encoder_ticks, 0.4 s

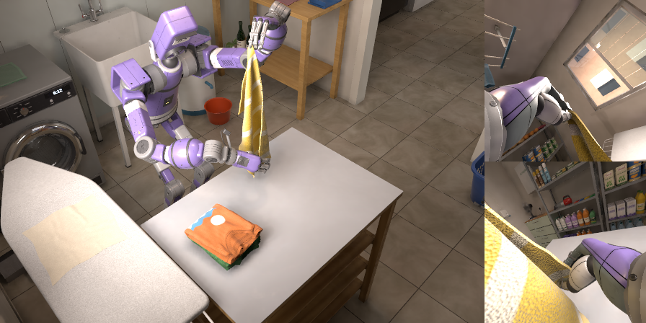R joints 95 26 -48 71 82 -49 39, 690 -10 960, -8 82 -57, 100 9 0, 13, tips 15 32 125, 21 61 126, 4 61 125, -13 61 122. L joints 132 11 -13 56 86 -73 -23, 607 25 1402, 33 -75 -57, -23 52 -82, 0, tips 16 -44 124, 22 -52 126, 5 -43 122, -13 -47 122. Torso joints 340. Base. Camera 1584 -920 2102, -55 49 -67, 69 73 -3
3134,2342,1504,2855,2985,1488,2489,13,15,32,125,21,61,126,4,61,125,-13,61,122,3550,2174,1898,2686,3022,1212,1787,0,16,-44,124,22,-52,126,5,-43,122,-13,-47,122,340,0,0,2048

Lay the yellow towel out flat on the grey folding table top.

3132,2357,1514,2859,2999,1478,2476,13,15,33,125,21,61,126,4,62,125,-13,61,122,3550,2175,1898,2686,3023,1212,1787,0,20,-76,105,18,-28,114,5,-40,120,-13,-48,122,340,0,0,2048
